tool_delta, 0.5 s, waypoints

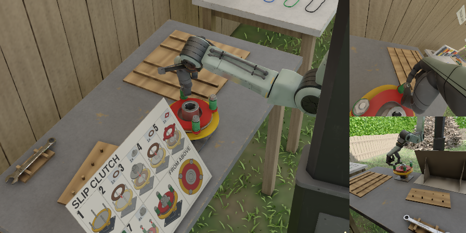R -32 1009 1186, -1 100 0, -15 0 99, 7, tips 21 37 129, 25 72 131, 8 54 76, -13 51 67. Base. Camera 1149, -4 69 72, 100 6 0

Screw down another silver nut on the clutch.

R500497501500500583493t502507497i501493497m500500500r500500500 B500500500
